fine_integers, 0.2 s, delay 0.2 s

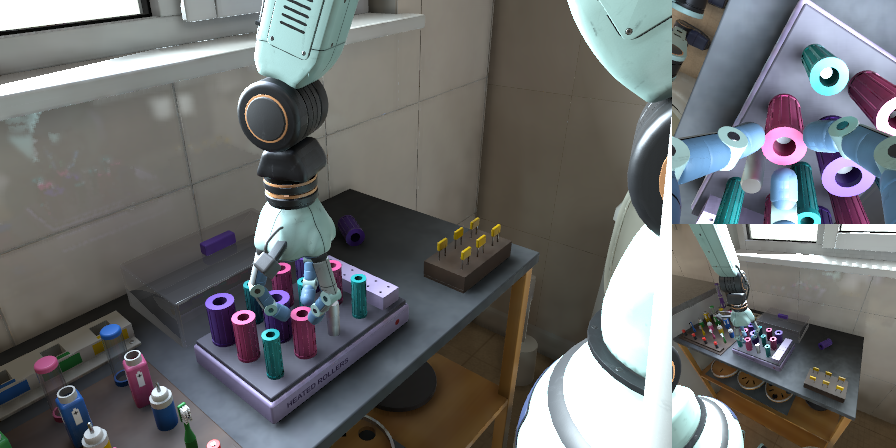R 341 112 874, 0 0 -100, 100 3 0, 29, tips 0 -22 145, 20 11 145, -19 11 145. Base. Camera -95 445 1272, 66 -60 -46, -69 -72 -5
34114,11150,87450,-21838,-22574,-37,2854,0,-2231,14529,1994,1079,14514,-1890,1093,14535,0,0,0

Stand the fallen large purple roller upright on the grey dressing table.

34122,11141,90129,-21835,-22573,-36,3463,0,-2486,14628,2143,1228,14613,-2144,1249,14636,5,-2,0
